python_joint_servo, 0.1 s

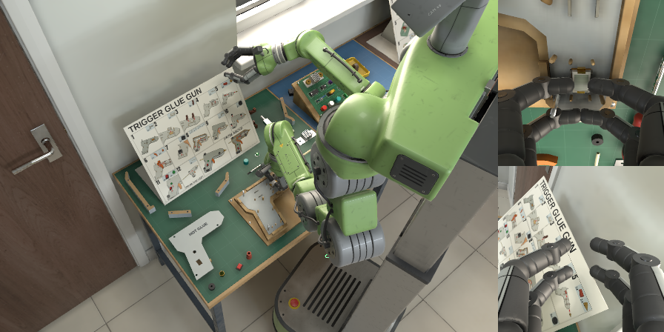R joints 3 -43 89 63 62 -66 30, 599 -82 1094, 75 53 -39, 66 -56 50, 20, tips 18 -18 147, 18 18 146, -18 18 146, -18 -18 146. L joints -37 -31 70 44 33 -99 -128, 359 -23 769, -1 -5 -100, 97 -25 1, 12, tips 18 14 130, 18 -15 130, -18 -6 128, -18 6 128. Torso joints 753. Base. Camera -67 696 2009, 35 -46 -81, -80 -60 0
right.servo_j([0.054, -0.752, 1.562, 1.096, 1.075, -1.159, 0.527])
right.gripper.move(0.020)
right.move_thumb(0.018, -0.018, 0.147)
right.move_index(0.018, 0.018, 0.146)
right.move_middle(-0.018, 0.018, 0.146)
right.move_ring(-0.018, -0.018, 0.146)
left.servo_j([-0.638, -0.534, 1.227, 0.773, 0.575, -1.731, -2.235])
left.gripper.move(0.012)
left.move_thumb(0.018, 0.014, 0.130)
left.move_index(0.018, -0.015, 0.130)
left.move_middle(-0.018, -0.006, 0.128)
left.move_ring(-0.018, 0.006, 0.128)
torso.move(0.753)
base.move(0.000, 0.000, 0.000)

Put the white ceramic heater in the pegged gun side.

right.servo_j([0.054, -0.748, 1.562, 1.093, 1.075, -1.161, 0.528])
right.move_index(0.018, 0.018, 0.147)
right.move_middle(-0.018, 0.018, 0.147)
right.move_ring(-0.018, -0.018, 0.147)
left.servo_j([-0.633, -0.527, 1.208, 0.766, 0.574, -1.712, -2.250])
left.gripper.move(0.000)
left.move_thumb(0.018, 0.005, 0.126)
left.move_index(0.018, 0.001, 0.123)
left.move_middle(-0.018, 0.001, 0.124)
left.move_ring(-0.018, -0.001, 0.124)
